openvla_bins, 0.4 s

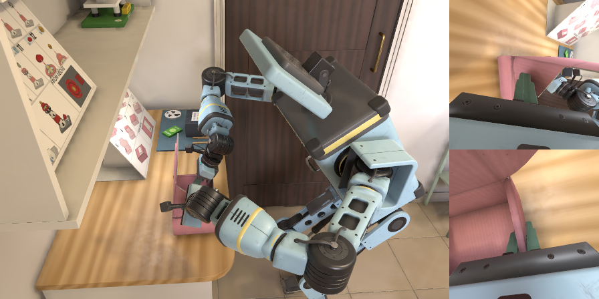R -116 134 1345, -49 73 47, -7 -57 82, 10. L -115 170 1078, -33 18 93, 16 -96 24, 0. Base. Camera 915, 0 -81 -58

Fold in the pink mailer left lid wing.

128 128 128 128 128 128 20 123 106 152 87 98 138 0 128 128 128
